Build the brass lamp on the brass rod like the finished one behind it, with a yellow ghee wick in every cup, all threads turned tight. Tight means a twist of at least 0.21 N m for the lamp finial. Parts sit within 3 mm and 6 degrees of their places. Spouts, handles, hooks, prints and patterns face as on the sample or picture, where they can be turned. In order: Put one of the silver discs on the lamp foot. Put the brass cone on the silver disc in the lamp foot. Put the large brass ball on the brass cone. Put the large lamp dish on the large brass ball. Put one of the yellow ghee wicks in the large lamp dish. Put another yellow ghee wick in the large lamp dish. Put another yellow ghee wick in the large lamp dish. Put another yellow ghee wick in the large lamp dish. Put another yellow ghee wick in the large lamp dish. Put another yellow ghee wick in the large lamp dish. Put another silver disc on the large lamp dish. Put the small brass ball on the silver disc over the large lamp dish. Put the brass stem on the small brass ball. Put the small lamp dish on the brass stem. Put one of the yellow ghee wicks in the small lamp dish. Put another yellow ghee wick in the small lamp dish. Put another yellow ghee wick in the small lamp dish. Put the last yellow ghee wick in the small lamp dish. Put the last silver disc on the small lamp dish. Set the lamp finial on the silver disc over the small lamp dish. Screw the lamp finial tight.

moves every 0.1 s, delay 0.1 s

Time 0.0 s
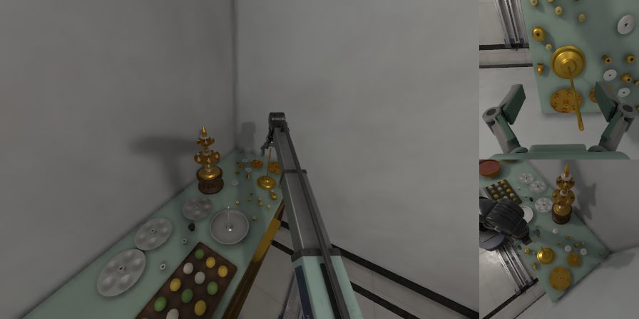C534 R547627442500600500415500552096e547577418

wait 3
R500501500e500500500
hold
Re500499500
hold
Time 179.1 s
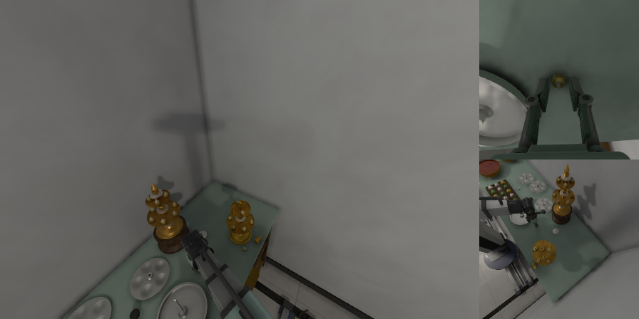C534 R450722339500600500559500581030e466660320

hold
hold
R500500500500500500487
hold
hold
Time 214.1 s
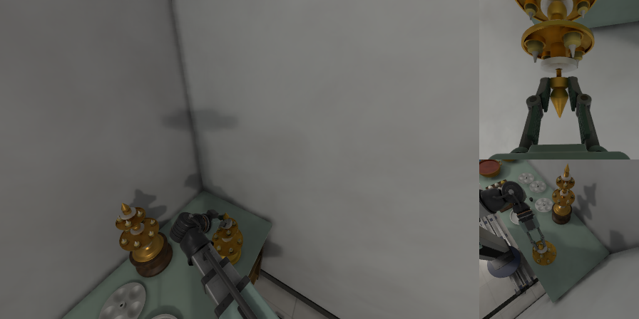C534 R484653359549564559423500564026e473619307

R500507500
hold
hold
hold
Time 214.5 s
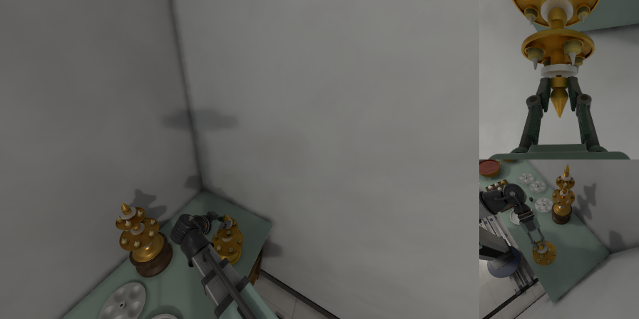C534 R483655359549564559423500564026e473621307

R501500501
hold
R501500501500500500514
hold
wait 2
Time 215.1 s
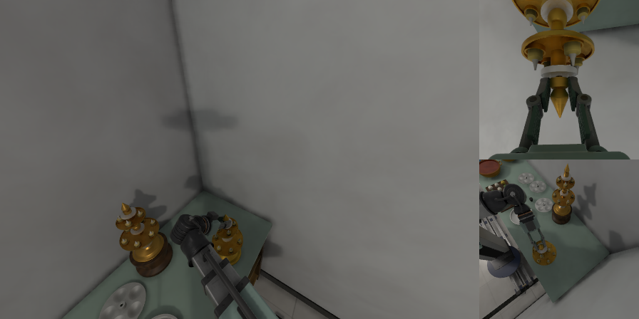C534 R484656359549564559423500564037e473621308

hold
R500500500495498504500
R501499501490496508500
R501498502486494511500
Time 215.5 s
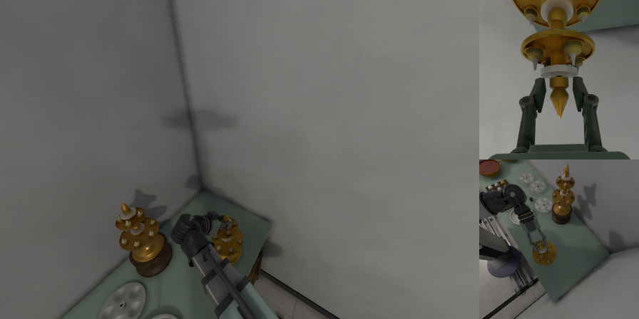C534 R484656359547567557422500563040e475619309

R501498502484493512500
R501498502483493513500
R501499502483492512500
R501499501482492512500
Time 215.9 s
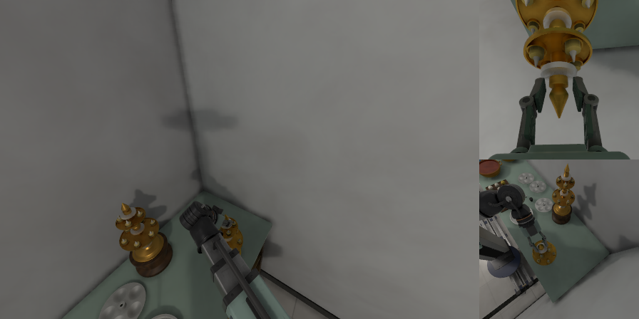C534 R484655360531583546417500556040e482611315

R501499501482493511500
R501499501482493511500
R501500502482493510500
R501500501481493510500
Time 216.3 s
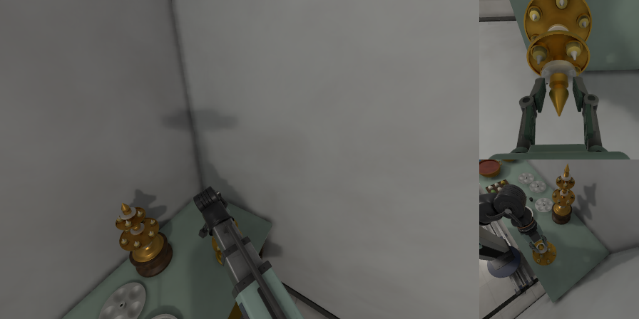C534 R484655360516595528413500548040e489606325

R501500501481493510500
R502500501482493509500
R502500501484491507500
R501500501489476504500
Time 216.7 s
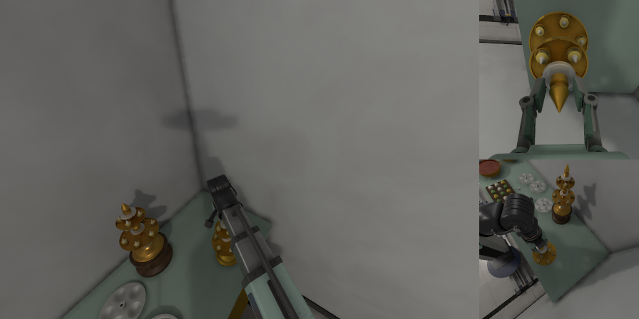C534 R485655361503600507409500540040e495603336

R500501501494458501500
R500500500498445500500
R500500500500444500500
R500500500500460500500
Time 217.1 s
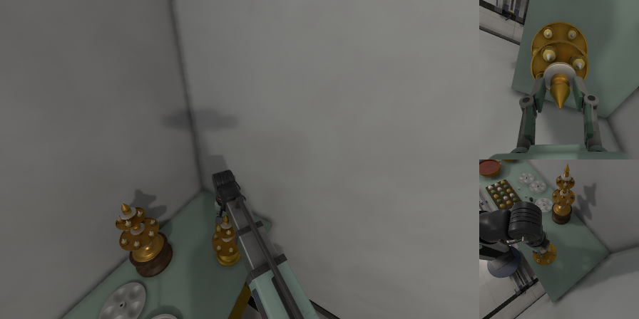C534 R485655361500600500400500501040e495603339

hold
hold
hold
hold
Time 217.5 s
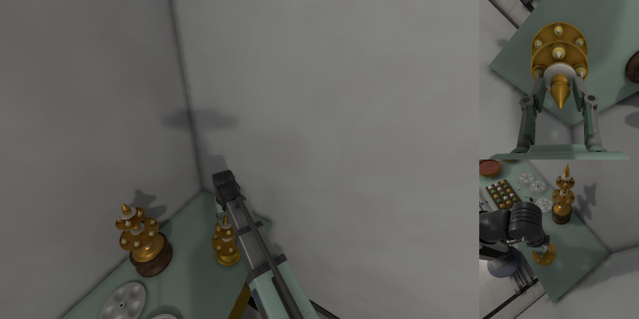C534 R485655361500600500406500466040e495603339

R500500499500500500483
R500500499500504500500
R499500499500522500500
R499500500500544500500
R500500501500559500492
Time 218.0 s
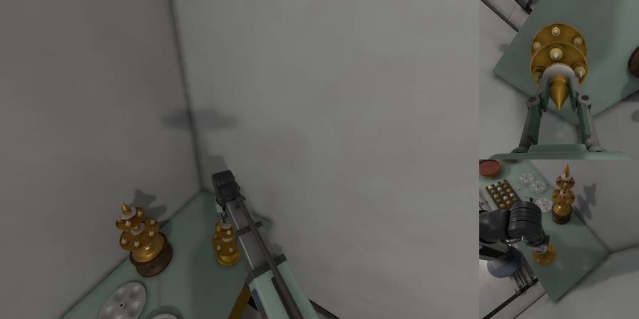C534 R485655361500600500402500480028e495603339

R501500500500565500500
R501500500500567500500
R501500500500567500500
R501500500500567500500
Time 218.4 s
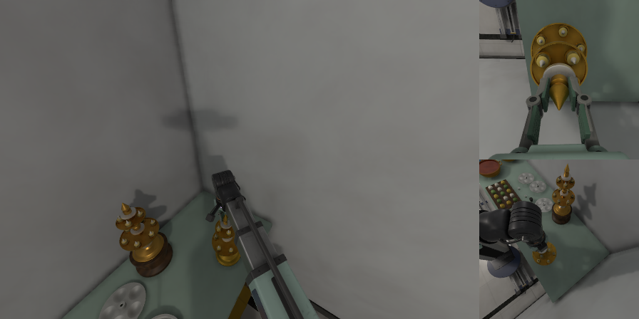C534 R485655361500600500417500555026e495603339

R501500500500567500500
R501500500500567500500
R501500500500567500500
R501500500500567500500
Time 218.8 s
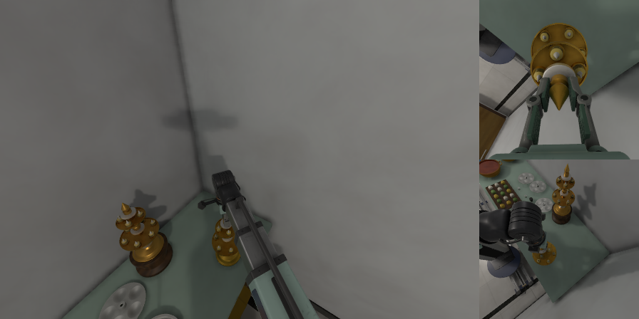C534 R485655361500600500483500598026e495603339

R501501500500567500500
R501501500500567500500
R501501500500564500500
R501500500500545500500
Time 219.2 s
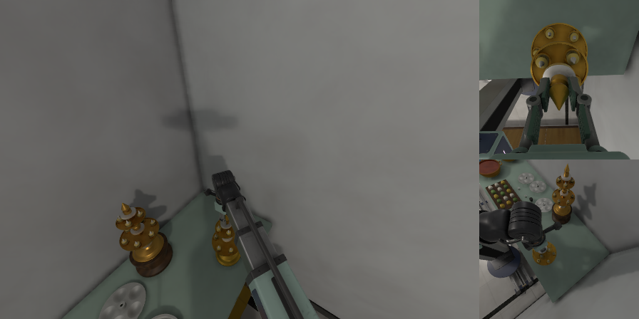C534 R485655361500600500560500580026e495603339

hold
hold
hold
hold
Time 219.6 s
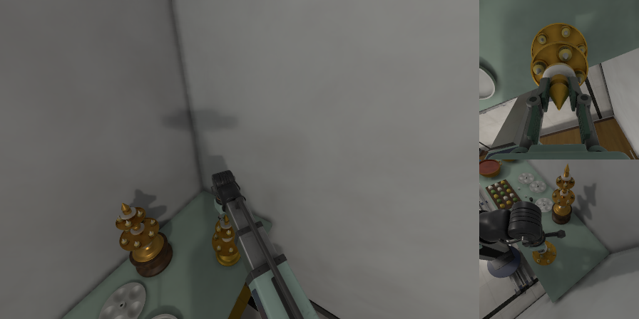C534 R485655361500600500580500559026e495603338

R501500500500500500511
hold
hold
hold
R499500500500496500500
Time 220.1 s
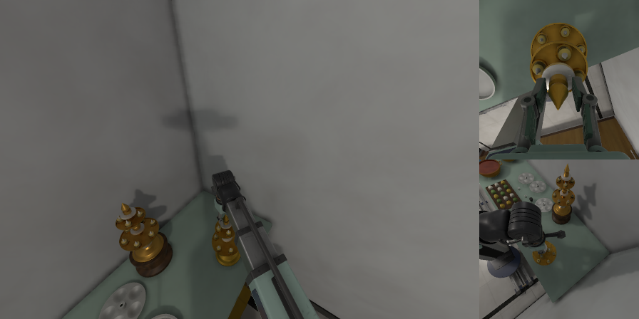C534 R485655361500600500581500559037e496603338

R499500500500478500500
R500500500500457500500
R500500500500443500500
R500500500500437500500
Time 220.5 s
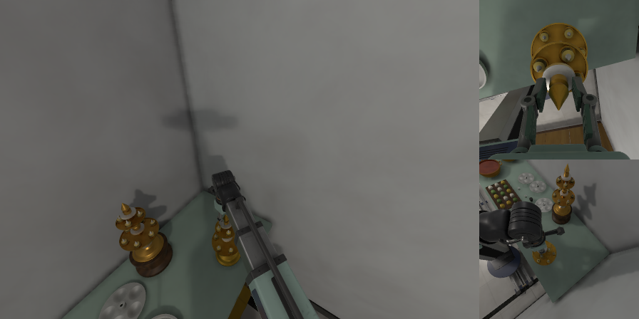C534 R485655361500600500558500582037e495603339

R500500500500436500500
R500500500500436500500
R500500500500436500500
R500500500500435500500
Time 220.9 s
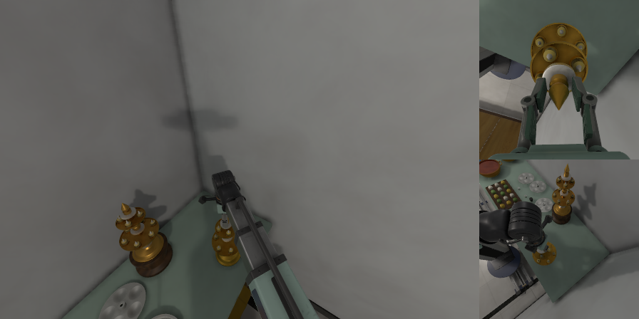C534 R485655361500600500494500600037e495603339

R500500500500435500500
R500500500500435500500
R500500500500436500500
R500500500500436500500
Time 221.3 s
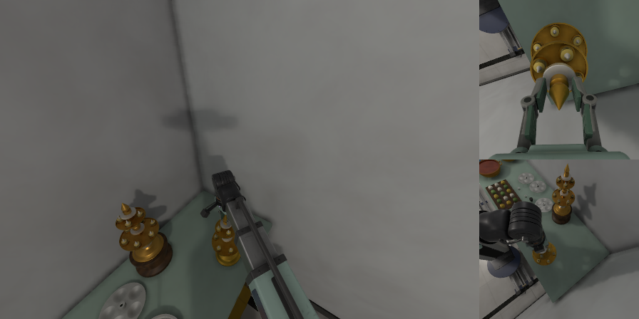C534 R485655361500600500425500566037e495603339

R500500500500435500500
R500500500500435500500
R500500500500435500500
R500500500500436500500
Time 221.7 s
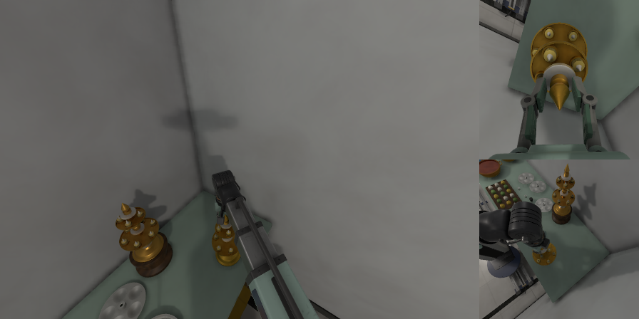C534 R485655361500600500400500494037e495603339

R500500500500436500500
R500500500500436500500
R500500500500435500500
R500500500500435500500
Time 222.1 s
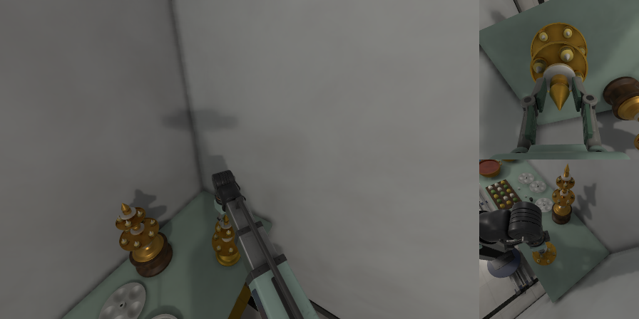C534 R485655361500600500441500419037e495603339

R500500500500435500500
R500500500500436500500
R500500500500436500500
R500500500500435500500
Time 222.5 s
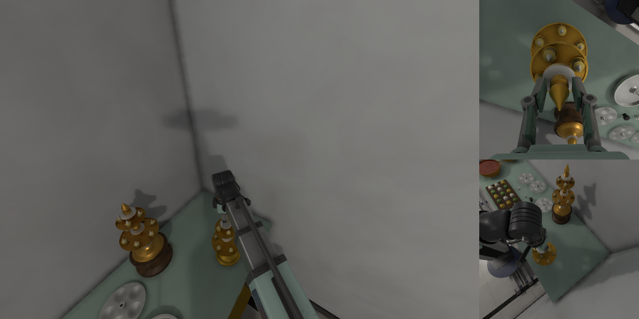C534 R485655361500600500506500400037e495603339

R500500500500435500500
R500500500500435500500
R500500500500436500500
R500500500500436501500
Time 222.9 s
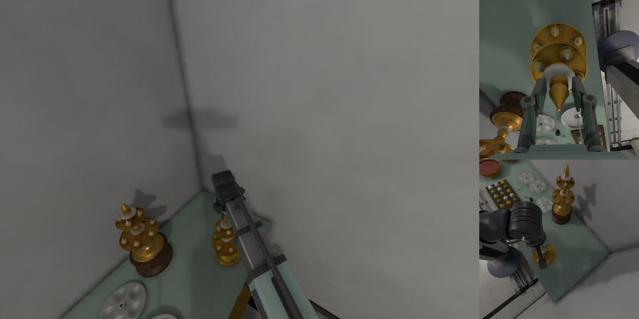C534 R485655361500600500575500434037e495603339

R500500500500436501500
R500500500500439500500
R500500500500457500500
R500500500500478500500
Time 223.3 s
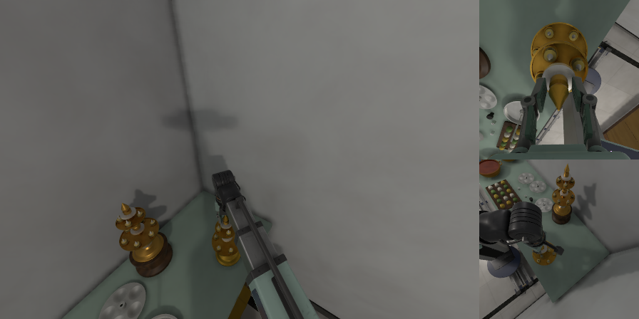C534 R485655361500600500600500505037e495603339

hold
hold
hold
R500500500500500500485
hold
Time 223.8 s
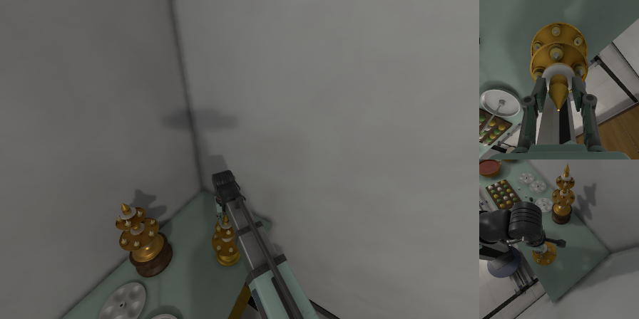C534 R485655361500600500597500525037e495603339

hold
hold
hold
hold
R501500500500504500500
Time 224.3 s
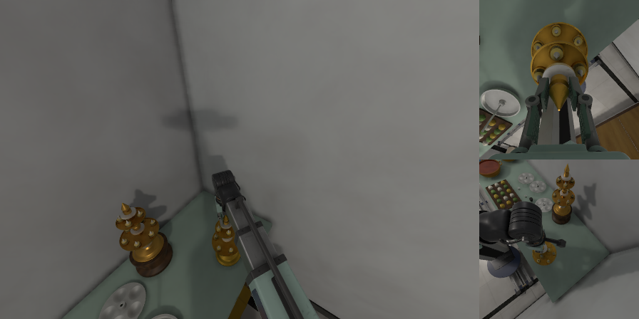C534 R485655361500600500597500525028e495603339

R501500500500522500490
R501500500500542500500
R500500500500557500500
R500501500500563500500
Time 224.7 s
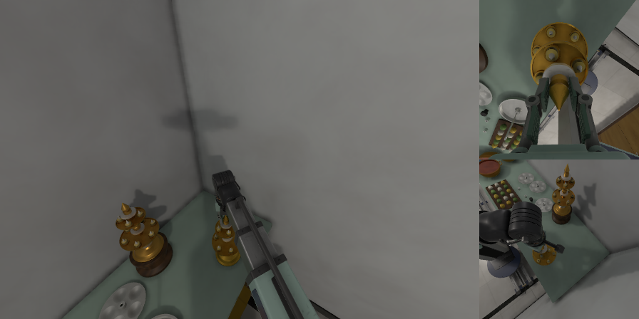C534 R485655361500600500600500494028e496603339

R500501500500565500500
R501501500500565500500
R501501500500565500500
R501501500500565500500
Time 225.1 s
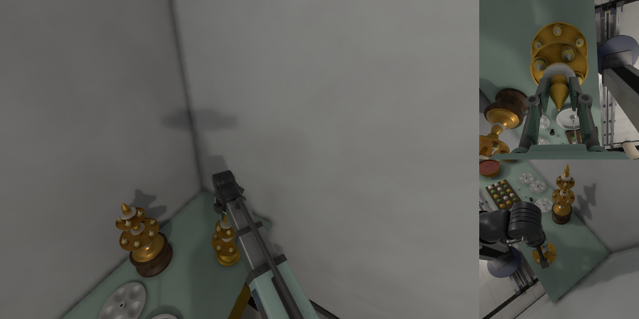C534 R485655361500600500559500419028e496604339

R500501500500565500500
R500501500500564500500
R500501500500564500500
R500501500500564500500
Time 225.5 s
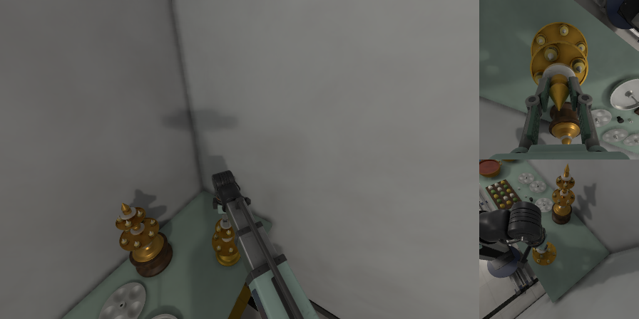C534 R485655361500600500484500401028e495604338

R501501500500565500500
R501501500500565500500
R501501500500565500500
R500501500500565500500
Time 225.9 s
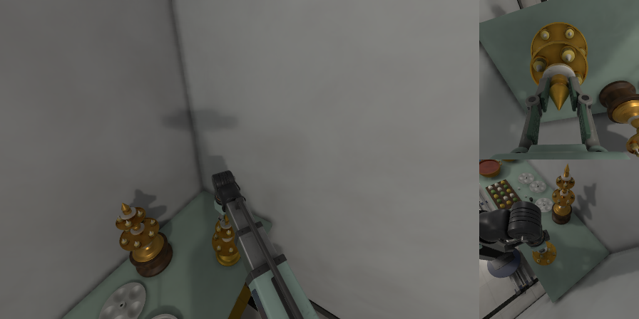C534 R485655361500600501425500434028e495604338

R500501500500565500500
R501501500500565500500
R501501500500564500500
R501501500500564500500
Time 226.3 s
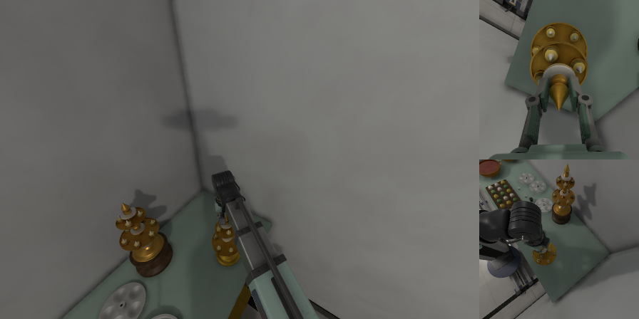C534 R485655361500600500401500516028e495604338

R501501500500565500500
R501501500500565500500
R501501500500565500500
R501501500500564500500
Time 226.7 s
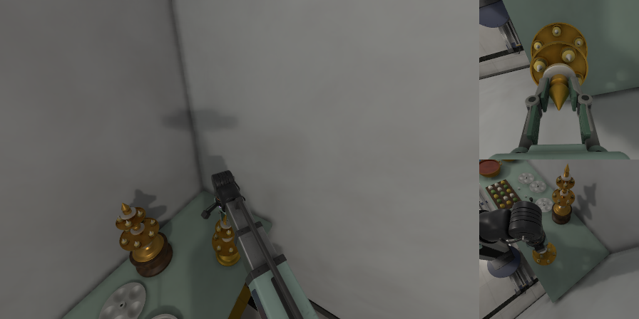C534 R485655361500600500442500581028e495604339

R501501500500565500500
R501501500500565500500
R501501500500565500500
R501501500500564500500
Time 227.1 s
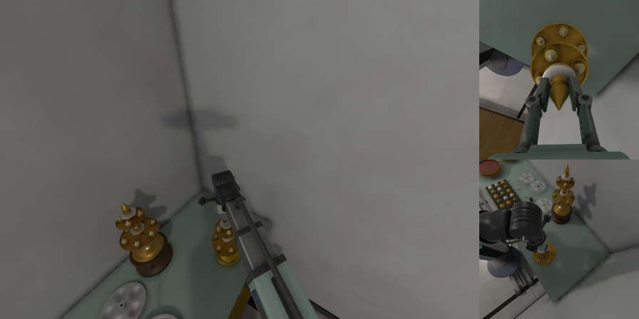C534 R485655361500600500516500599028e495604339

R501501500500564500500
R501501500500561500500
R501501500500543500500
R501501500500522500500
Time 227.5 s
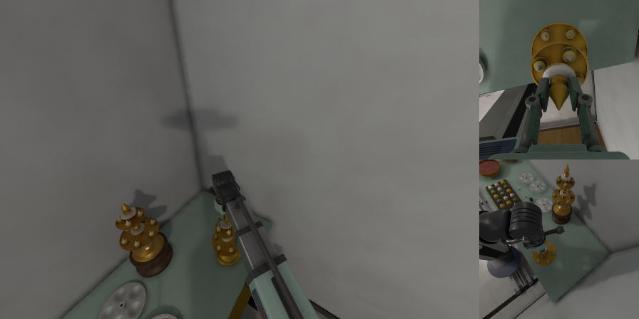C534 R485655361500600500576500564028e495604339

hold
R501501500500502500500
hold
hold
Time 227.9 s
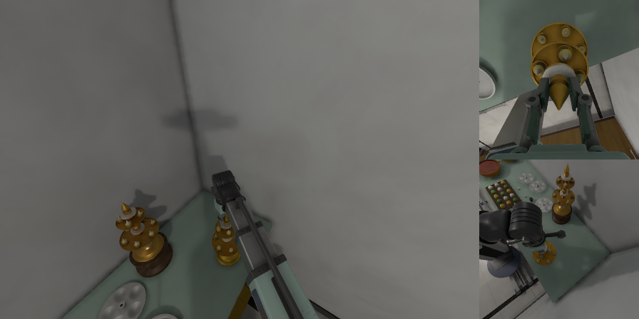C534 R485655361500600500581500559028e495604339

R500500500
hold
hold
hold
R500500500500500500510
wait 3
